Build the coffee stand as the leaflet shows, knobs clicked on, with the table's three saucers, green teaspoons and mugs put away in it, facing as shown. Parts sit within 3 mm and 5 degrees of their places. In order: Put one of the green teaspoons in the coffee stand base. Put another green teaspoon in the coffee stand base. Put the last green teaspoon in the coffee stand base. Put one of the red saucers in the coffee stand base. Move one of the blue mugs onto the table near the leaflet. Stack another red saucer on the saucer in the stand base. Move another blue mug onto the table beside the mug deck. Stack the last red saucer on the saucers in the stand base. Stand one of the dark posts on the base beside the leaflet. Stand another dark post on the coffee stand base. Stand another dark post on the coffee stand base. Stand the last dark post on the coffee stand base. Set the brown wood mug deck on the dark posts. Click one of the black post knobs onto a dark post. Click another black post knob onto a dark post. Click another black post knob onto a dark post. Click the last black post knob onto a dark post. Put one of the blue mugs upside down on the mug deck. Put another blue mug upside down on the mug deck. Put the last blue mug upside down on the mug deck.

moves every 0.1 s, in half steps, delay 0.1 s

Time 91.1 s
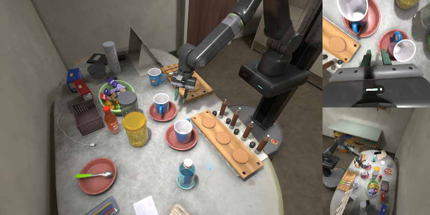C547 R517656404484597481403488520029e594539434

R485488441517442517500
R485490441517442517500
R485490441517442517500
R485488441519442517500
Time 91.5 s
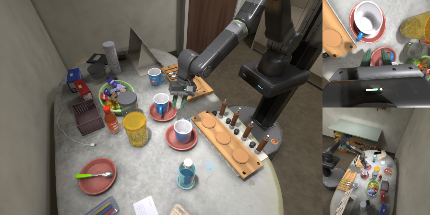C547 R513654390479597485407476474029e594543427

R483488439520444519500
R483488439520444519500
R483488439522444518500
R483488439522444518500
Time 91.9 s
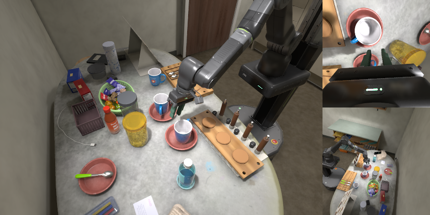C547 R509652376472595490431473433029e595548419

R483488441523444516500
R486488445523446516500
R486488453524446518500
R487490459526446520500
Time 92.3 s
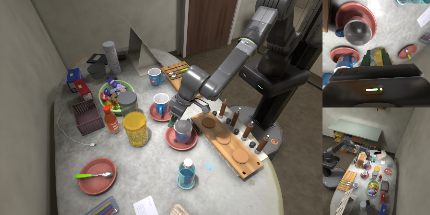C547 R505650363463593494470482407029e596553411

R486488453526450520500
R486490447521456516500
R486490449513470511500
R489490459506486506500
